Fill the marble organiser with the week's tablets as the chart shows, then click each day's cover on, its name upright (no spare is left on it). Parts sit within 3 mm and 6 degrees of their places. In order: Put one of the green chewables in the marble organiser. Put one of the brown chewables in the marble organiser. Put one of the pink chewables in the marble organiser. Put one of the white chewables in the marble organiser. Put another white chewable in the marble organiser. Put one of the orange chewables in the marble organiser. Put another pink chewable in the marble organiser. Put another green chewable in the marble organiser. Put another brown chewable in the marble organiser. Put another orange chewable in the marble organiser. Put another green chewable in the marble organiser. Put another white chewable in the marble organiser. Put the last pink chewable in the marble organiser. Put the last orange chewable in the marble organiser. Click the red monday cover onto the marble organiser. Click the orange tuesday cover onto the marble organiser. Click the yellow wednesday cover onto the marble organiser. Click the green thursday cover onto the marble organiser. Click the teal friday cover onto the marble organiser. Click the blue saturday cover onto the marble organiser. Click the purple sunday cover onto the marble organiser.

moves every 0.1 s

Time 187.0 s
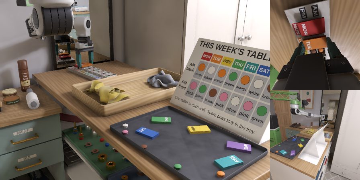C520 R425604642500600500573500568069e390542569

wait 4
R502502501
hold
hold
hold
R500503501
R500504502
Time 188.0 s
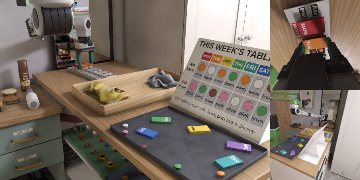C520 R425605642500600500574500568069e390542569

R500506502
R501507501500501500500
R501507501
R501507501
hold
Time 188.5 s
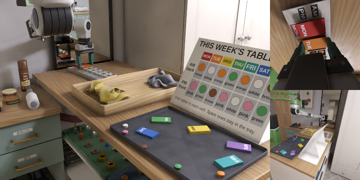C520 R425607643500600500574500567069e390543569

hold
R501506501
R501509501
R501511501
R501513501
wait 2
R501509501500500500500
R501505501
